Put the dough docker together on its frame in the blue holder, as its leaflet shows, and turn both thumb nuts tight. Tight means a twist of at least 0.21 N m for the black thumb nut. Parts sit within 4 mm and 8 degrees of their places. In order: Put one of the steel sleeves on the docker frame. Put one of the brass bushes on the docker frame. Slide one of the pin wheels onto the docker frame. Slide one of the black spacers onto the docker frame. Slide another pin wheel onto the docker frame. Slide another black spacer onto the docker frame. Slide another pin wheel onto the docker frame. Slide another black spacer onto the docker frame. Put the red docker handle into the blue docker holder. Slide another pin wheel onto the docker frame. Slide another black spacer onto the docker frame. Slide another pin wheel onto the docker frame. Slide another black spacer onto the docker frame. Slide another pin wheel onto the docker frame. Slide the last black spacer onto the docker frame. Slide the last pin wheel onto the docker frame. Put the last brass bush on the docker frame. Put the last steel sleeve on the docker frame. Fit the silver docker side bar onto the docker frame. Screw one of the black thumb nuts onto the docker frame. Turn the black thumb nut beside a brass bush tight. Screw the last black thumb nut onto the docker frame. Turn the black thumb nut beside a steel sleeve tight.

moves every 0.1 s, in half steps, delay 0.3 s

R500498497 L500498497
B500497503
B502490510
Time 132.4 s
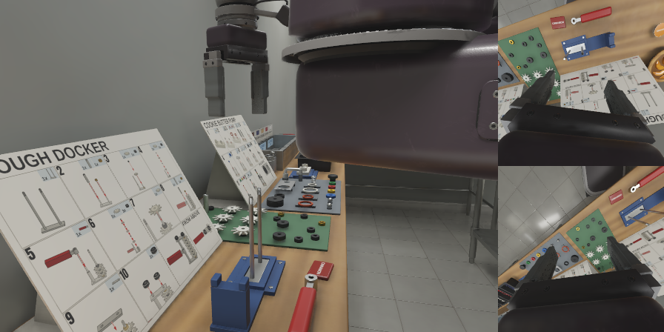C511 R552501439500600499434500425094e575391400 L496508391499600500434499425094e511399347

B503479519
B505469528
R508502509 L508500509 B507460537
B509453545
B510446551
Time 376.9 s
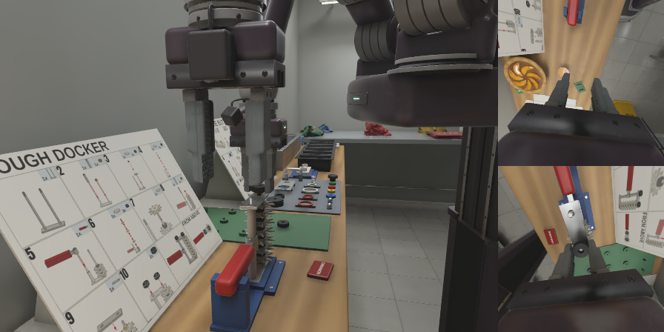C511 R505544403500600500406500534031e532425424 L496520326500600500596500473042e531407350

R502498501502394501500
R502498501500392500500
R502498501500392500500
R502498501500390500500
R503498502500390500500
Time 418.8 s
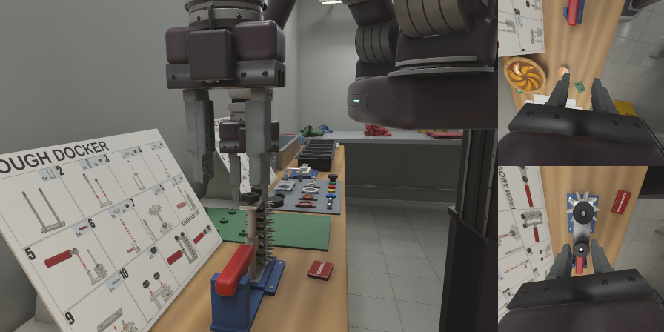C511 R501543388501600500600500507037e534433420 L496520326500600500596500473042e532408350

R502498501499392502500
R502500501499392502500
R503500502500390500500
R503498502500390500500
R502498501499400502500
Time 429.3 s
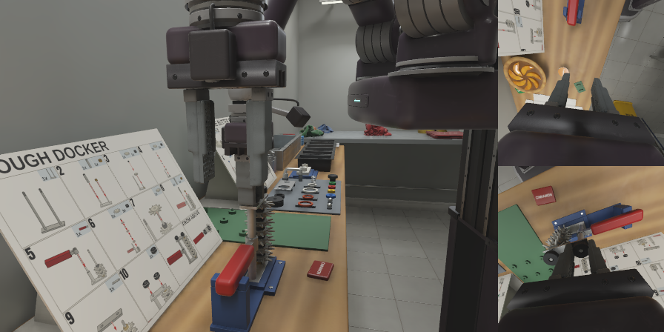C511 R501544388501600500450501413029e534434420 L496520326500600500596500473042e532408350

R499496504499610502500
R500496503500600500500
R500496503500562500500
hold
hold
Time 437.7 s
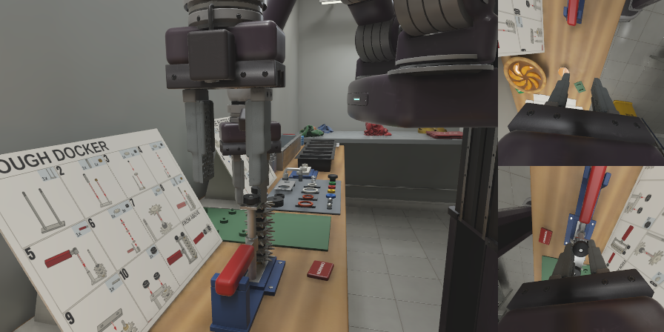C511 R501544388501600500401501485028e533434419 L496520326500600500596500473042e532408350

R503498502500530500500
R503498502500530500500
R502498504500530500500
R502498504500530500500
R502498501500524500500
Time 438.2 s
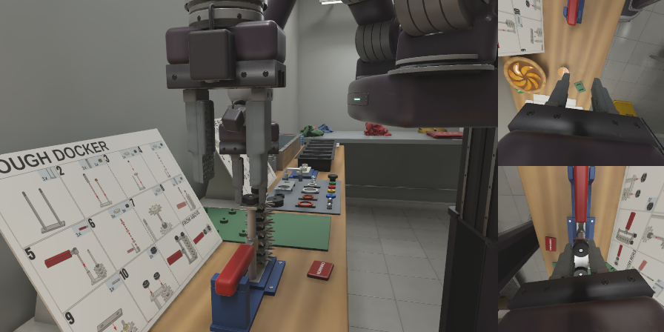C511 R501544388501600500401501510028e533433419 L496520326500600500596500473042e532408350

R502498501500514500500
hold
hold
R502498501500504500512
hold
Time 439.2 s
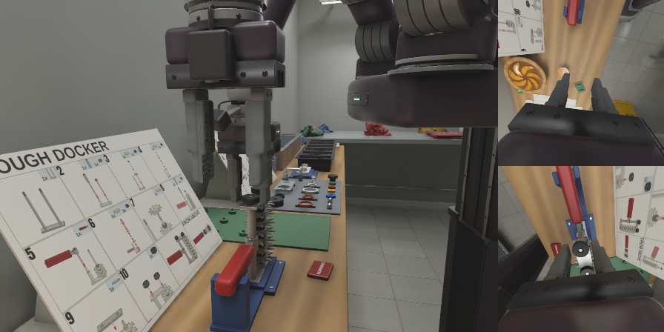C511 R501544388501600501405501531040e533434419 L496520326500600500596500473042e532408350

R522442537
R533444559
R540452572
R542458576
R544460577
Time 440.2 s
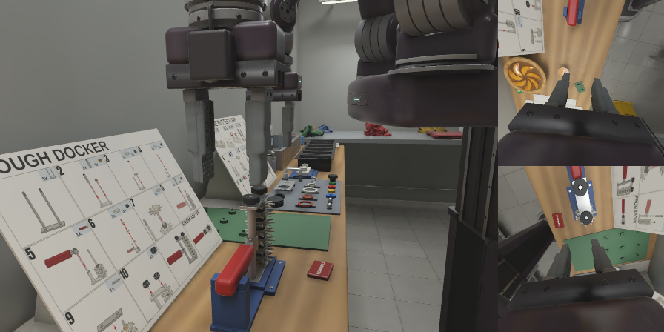C511 R513524410500600500405500532040e546409437 L496520326500600500596500473042e532408350

hold
R502498504
hold
hold
hold
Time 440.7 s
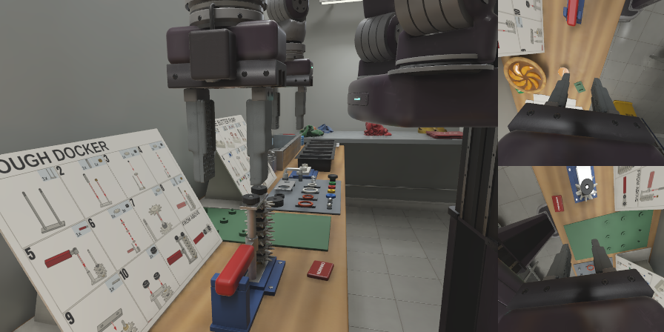C511 R521517423501600500405501532040e553402446 L497520326500600500596500473042e532408350

hold
hold
hold
hold
hold
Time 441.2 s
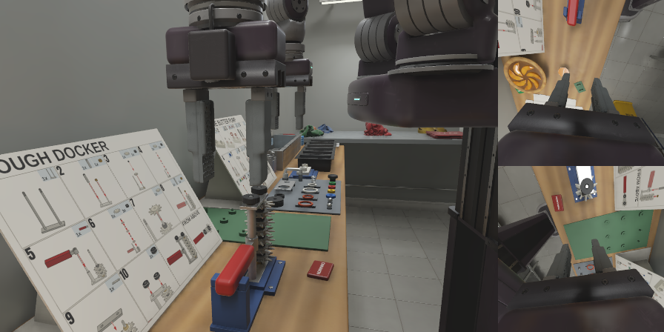C511 R520517423501600500405501532040e552402446 L496520326500600500596500473042e532408350

hold
hold
hold
hold
hold
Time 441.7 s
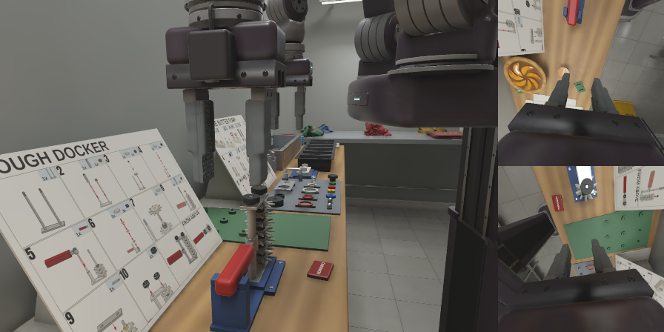C511 R520517423501600500405501532040e552402446 L496520326500600500596500473042e532408350

hold
hold
hold
hold
hold
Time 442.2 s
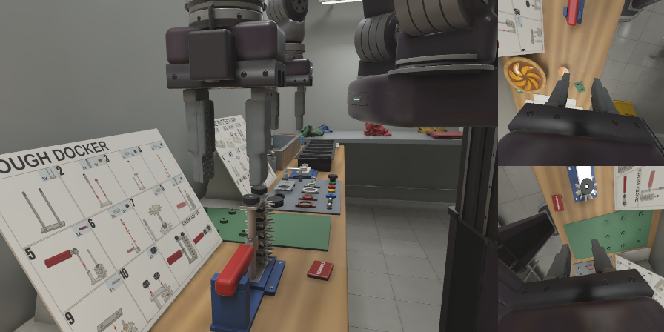C511 R520517423501600500405501532040e552402446 L496520326500600500596500473042e532408350

done
